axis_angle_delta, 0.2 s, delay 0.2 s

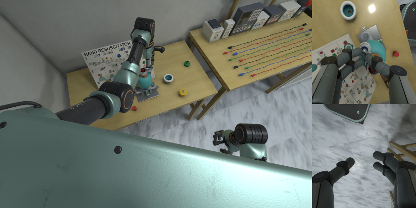R 269 -275 917, 0 0 -100, 92 40 0, 35, tips 0 -27 146, 12 25 147, -12 26 147. L 623 148 991, 5 -4 -100, -100 -4 -5, 3, tips 0 10 145, 12 -12 147, -12 -7 146. Base. Camera 112 11 1605, 41 8 -91, 20 -98 0

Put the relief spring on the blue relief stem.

right position: 0.0 0.0 0.0; gripper: 3.5; thumb: 0.0 0.0 0.0; index: 0.0 0.0 0.0; middle: 0.0 0.0 0.0
left position: 0.0 0.0 -0.9; gripper: 0.0; thumb: 0.0 -0.3 -0.1; index: 0.0 0.4 -0.1; middle: 0.0 0.0 0.0
base: 0.0 0.0 0.0
